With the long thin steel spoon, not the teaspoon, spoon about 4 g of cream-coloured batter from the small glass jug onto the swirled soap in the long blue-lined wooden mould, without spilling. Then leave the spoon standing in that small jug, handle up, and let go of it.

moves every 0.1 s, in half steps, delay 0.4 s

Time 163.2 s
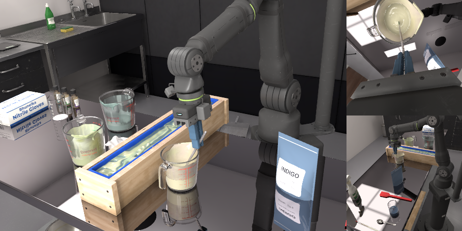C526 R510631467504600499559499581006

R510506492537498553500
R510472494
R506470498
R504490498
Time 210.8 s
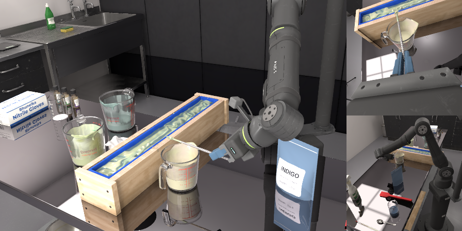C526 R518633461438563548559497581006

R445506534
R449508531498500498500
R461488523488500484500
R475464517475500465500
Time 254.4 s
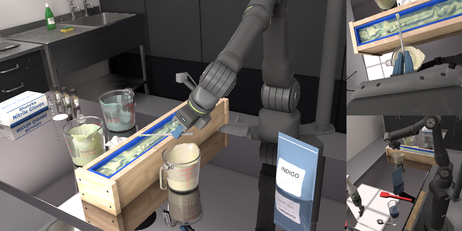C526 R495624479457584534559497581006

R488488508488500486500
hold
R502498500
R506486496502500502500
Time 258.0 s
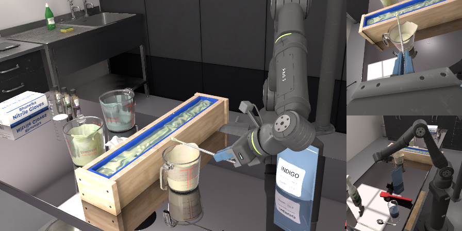C526 R522633459433555551559498581006

hold
hold
hold
hold
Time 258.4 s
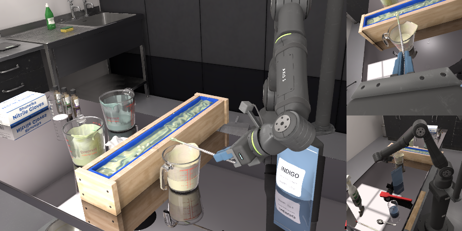C526 R522633459433555551559498581006

hold
hold
hold
hold
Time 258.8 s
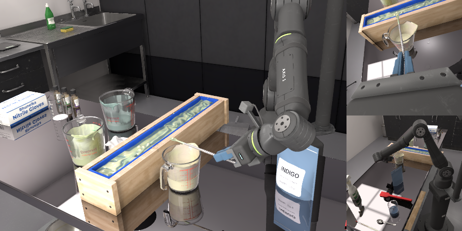C526 R522633459433555551559498581006

hold
hold
hold
hold
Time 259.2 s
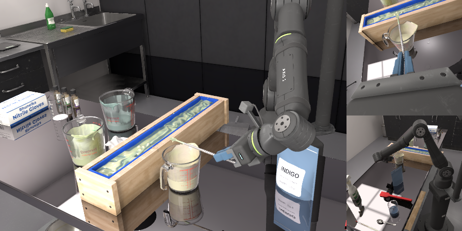C526 R522633459433555551559498581006

R502490498494500492500
R502480498487500482500
R500466500475500467500
R498456500467500457500
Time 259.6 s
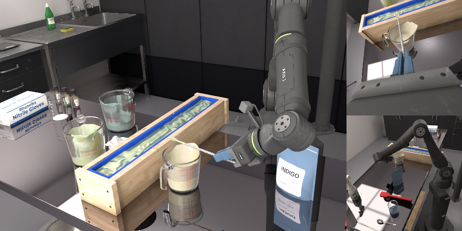C526 R522633459433555551559498581006

R494450504463500451500
R488452510461500449500
R480462515461500449500
R473470519461500447500
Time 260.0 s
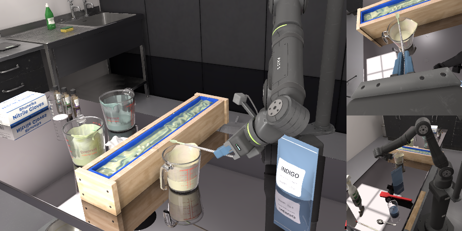C526 R522629459442568545559498581006

R469490519461500447500
R467508523463500449500
R471530521469500459500
R480546515477500469500
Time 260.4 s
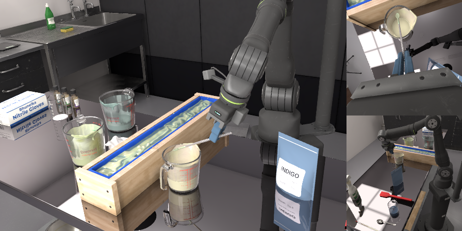C526 R519619461473594521558498581006

R488548508487500482500
R494538504494502490500
R498522502
R500514502504500504500
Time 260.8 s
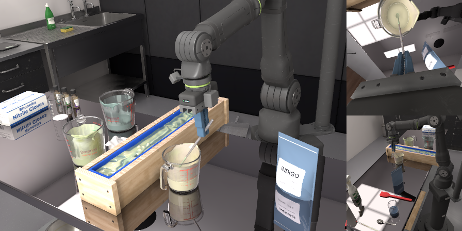C526 R513620465509599495557499582006

R512520492525500533500
R523530479550500565500
R539520467562498584500
R545510463565498590500
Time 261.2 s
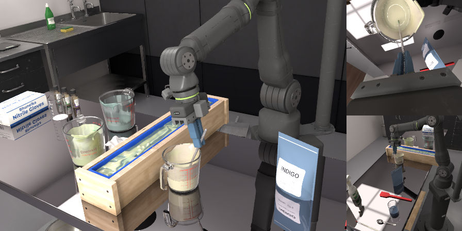C526 R511628466519598488558499581006

R535524473565500592500
R518534485562500588500
R510504492537498553500
R512470492
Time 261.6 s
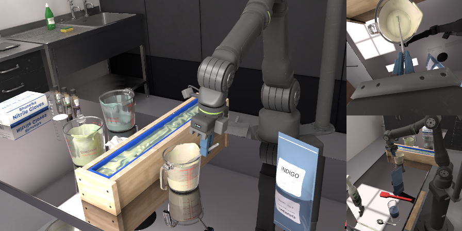C526 R515633463479596519558497581006

R506468498
hold
hold
R500500500
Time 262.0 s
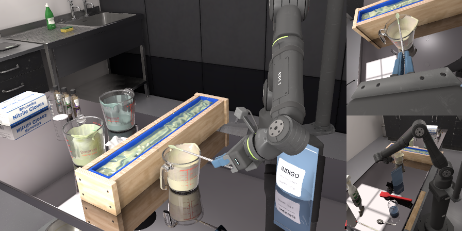C526 R521637459434556551560497580006

hold
hold
hold
hold
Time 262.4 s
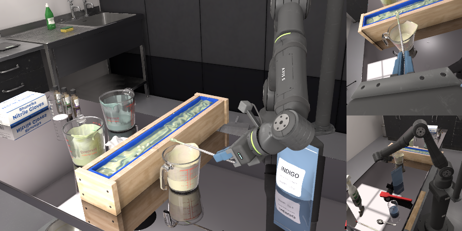C526 R522633459434556550559498580006

hold
hold
hold
R496498504
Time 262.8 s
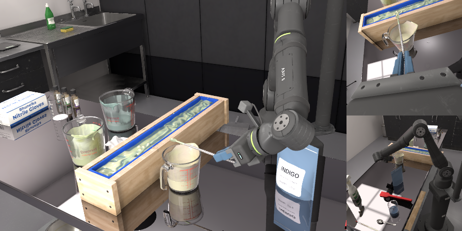C526 R522633459434556550559498580006

R492494508
R480496515
R469498523
R457500533
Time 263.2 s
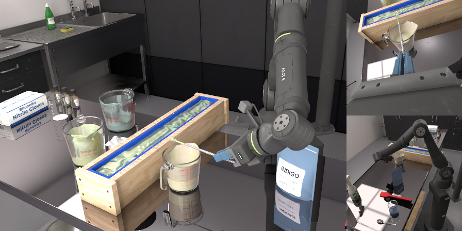C526 R522633459434556550559498580006

R449500541
R441500544
R441502544
R447506543
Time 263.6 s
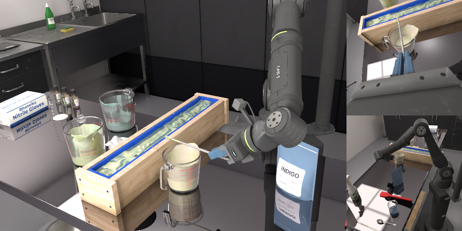C526 R517632462434556551559497580006

R453508537498500498500
R463488527488500484500
R473466521475500467500
R479448517463500453500
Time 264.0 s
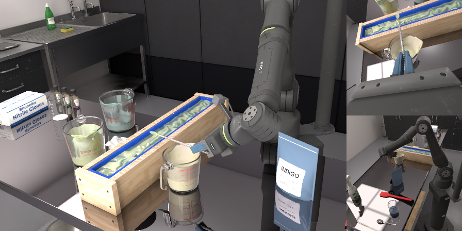C526 R505633471434556550560498580006

R480444515459500447500
R475444519460500445500
R469450521460500445500
R461452527460500445500
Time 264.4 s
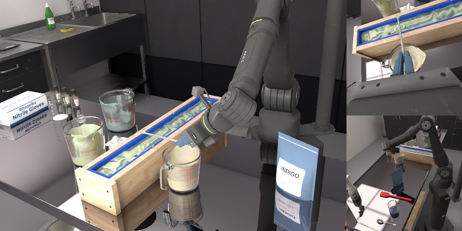C526 R497630478442568545559497580006

R459458527461500451500
R473474519475500467500
R490488508490500486500
hold
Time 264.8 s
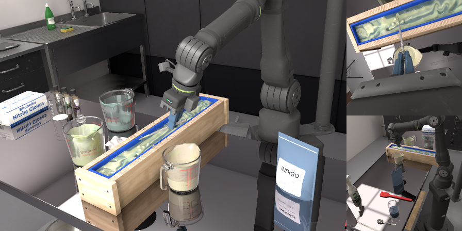C526 R492619482476595520559498581006

R500498500
R504488496502500502500
R514474490502500504500
R537472473502500504500
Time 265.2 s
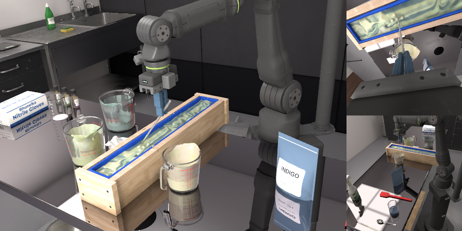C526 R486612486501600501558499581006

R559476454502500504500
R580486438
R590496433
R590508431498500496500
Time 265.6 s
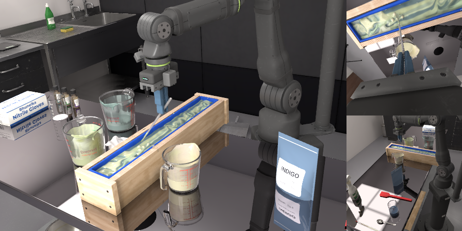C526 R487610485499600502558499581006

R580520438496500492500
R541548467488500484500
R506574494483500477500
R490580508483500477500
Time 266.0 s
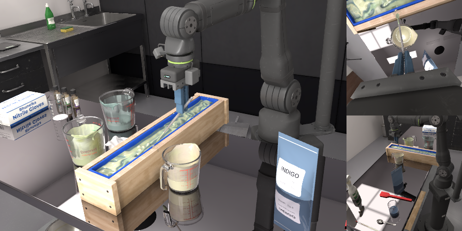C526 R503606473497600503558499581006

R490570508488500484500
R492554506492500490500
R494536504494500494500
R498518502
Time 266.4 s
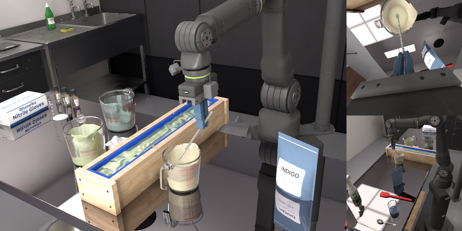C526 R513616465508600496558499582006

R500510500504500504500
R510520492527500533500
R523530481550500563500
R539520467562500584500
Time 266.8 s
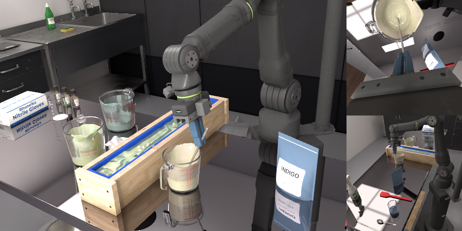C526 R511628466517598489558499582006

R545510463565498592500
R535524473565498592500
R516534486560500586500
R512506492538500555500
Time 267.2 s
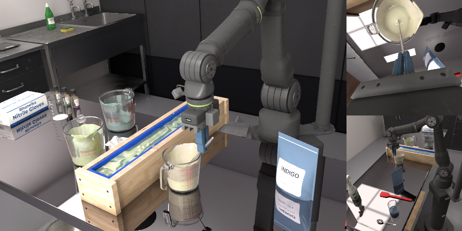C526 R514632465494600508558497581006

R512470494
R506470498
R502490498
R500498500500500500500
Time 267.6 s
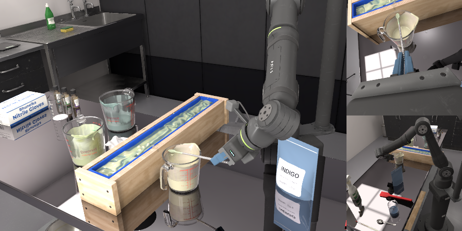C526 R521638459435557550560497580006

hold
hold
hold
hold
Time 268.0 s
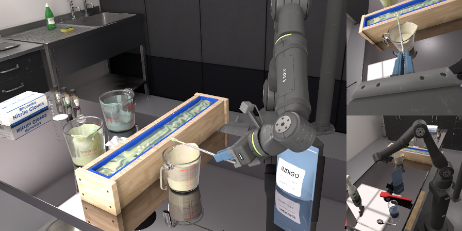C526 R522633459433554551560498580006

hold
hold
hold
hold
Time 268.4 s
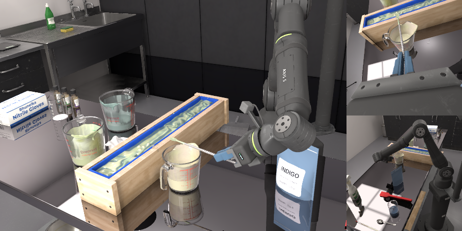C526 R522633459433554551560498580006

hold
hold
hold
hold
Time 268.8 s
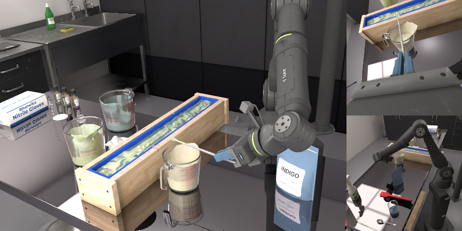C526 R522633459433554551560498580006

hold
R502492498494500492500
R502480498487500482500
R502466500477500467500
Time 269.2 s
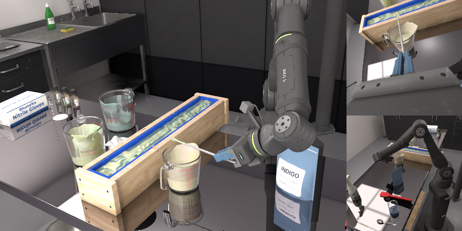C526 R522633459433554551560498580006

R498458500469500457500
R492450506463500451500
R486452510461500449500
R480458515459500449500
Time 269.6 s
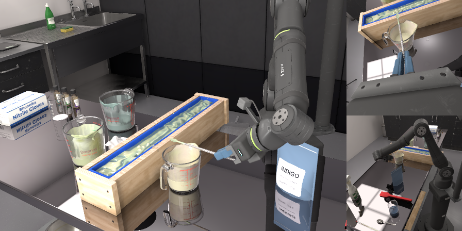C526 R522631459437561548559498580006

R475472517461500449500
R469488523461500447500
R467508523461500449500
R473532519469500459500
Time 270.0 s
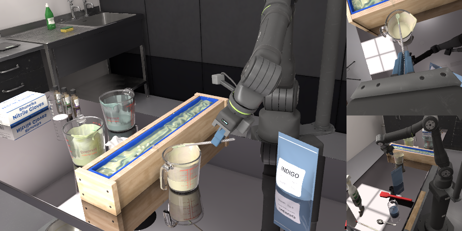C526 R521621460464589529559498581006

R480548515479500469500
R488548510487500482500
R494538506492500490500
R498522502
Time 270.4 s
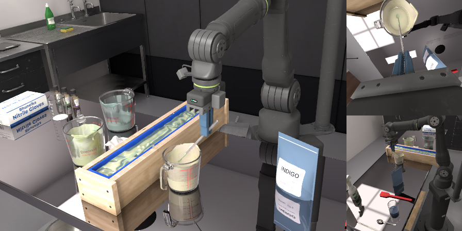C526 R514619464501600501558499582006

R500512500504500504500
R512520490527502535500
R523530479550502565500
R539520467562498582500
